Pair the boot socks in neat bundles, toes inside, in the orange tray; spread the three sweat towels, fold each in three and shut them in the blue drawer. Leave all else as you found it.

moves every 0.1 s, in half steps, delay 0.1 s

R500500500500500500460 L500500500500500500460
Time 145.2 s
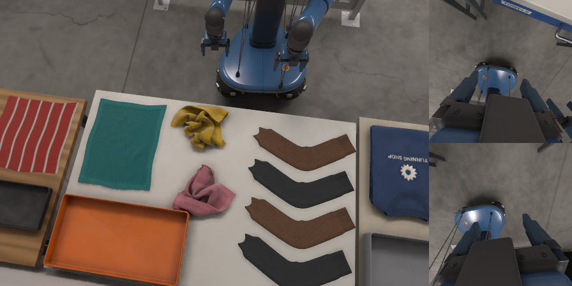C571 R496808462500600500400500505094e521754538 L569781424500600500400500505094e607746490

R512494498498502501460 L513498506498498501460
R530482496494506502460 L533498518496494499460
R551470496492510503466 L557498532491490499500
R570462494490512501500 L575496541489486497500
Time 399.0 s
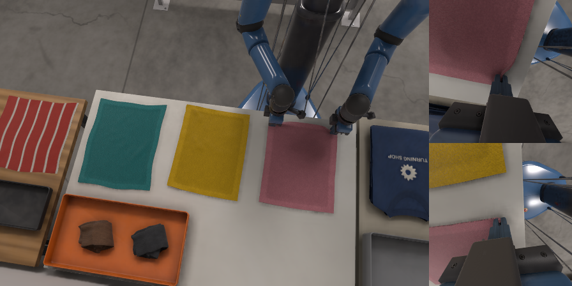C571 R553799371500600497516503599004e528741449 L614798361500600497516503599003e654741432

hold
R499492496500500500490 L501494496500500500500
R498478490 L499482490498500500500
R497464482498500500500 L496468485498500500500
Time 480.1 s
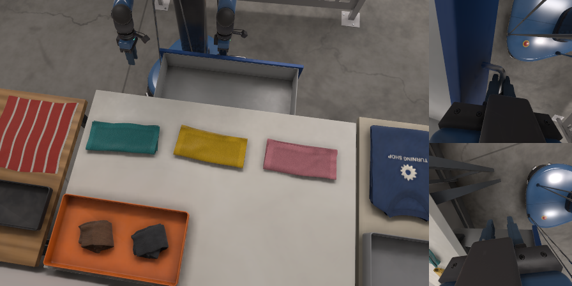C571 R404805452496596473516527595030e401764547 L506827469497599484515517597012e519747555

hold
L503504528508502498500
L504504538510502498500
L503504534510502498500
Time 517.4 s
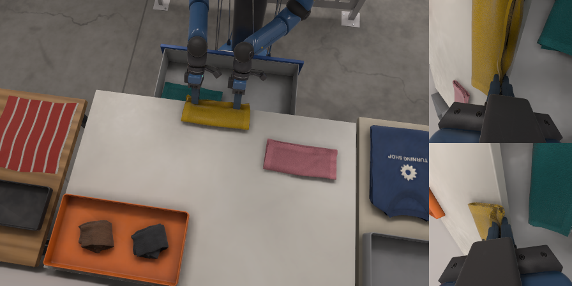C571 R474796397491581442513559580008e480757511 L517796390491581442513559580008e580757478

R501458512504500501500 L502458514502500500500
R504448517504500499500 L504448517504500499500
R511446520504500499500 L509446520504500499500
R516448521504500499500 L516450523504500499500
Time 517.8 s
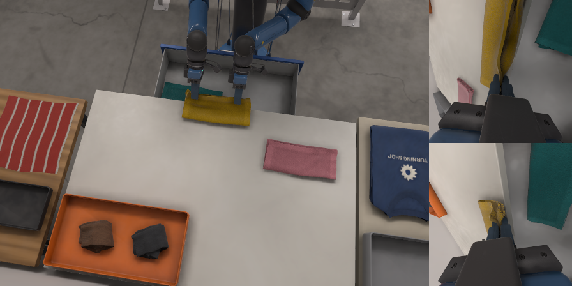C571 R475788400491582444513557581008e480757511 L518787393491582444513557581007e581758479

R520452524506500499500 L522454523506500499500
R529460524506500500500 L528460522506500499500
R540474521504500501500 L540474521506498499500
R550486516504500499500 L550486516506498499500
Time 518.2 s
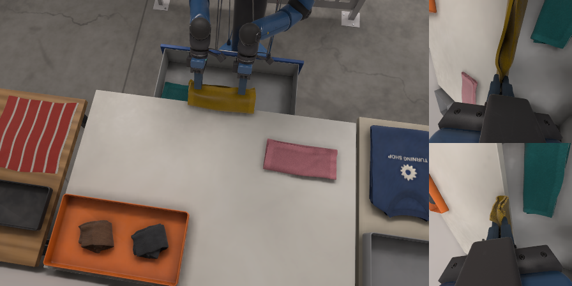C571 R482777405491585447513553583008e479757510 L525778398492585447514553584007e583758481

R554494511504500499500 L554494511
R557498506504500499500 L558498508502500500500
R559500504504500499500 L558498502504500499500
R558500500504500499500 L557500498
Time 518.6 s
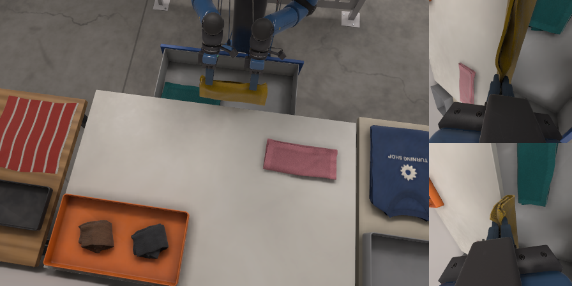C571 R494777407491586450514551585008e479758507 L537776400492586450514551585007e588758486

R557504496 L557506496
R554512492 L554510492
R551520491 L552520493
R547528492 L550528493
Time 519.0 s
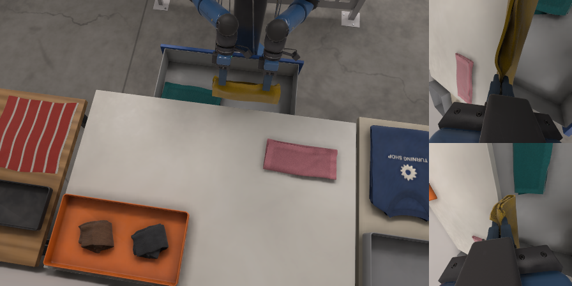C571 R507779406492586450514550585008e480758502 L550779399492586450514551585007e592757493

R542536493 L544536493
R536542495 L535542493
R524548496 L523548494
R511552493498498500500 L511554493498500500500
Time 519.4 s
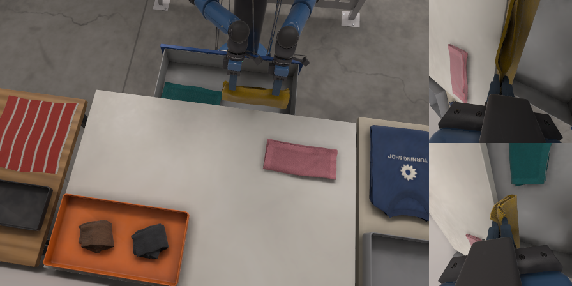C571 R514787404492586450514550585008e481758500 L557787397492586450514551585007e593757498

R501554489496498501500 L503554489496500501500
R498554486496500499500 L500554485496500501500
R498554484496500499500 L498552484496500499500
R497554482496500501500 L497552482496500499500
